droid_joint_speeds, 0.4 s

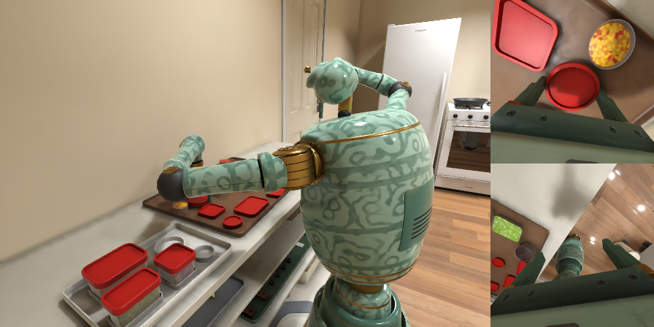R joints 165 66 -120 106 -115 141 -171, 413 -369 273, 1 0 -100, -42 -91 0, 110. L joints 91 57 -75 100 123 -117 27, 526 316 26, 1 0 -100, 82 58 0, 93. Torso joints 226. Base. Camera -345 727 484, 76 -57 -33, -61 -79 -5

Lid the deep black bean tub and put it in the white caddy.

[0.00, 0.00, 0.00, 0.00, 0.00, 0.00, 0.00, 0.00, 0.28, -0.22, -0.11, 0.07, 0.29, -0.19, 0.37, 0.25, 0.000, 0.000, 0.000, 0.000]
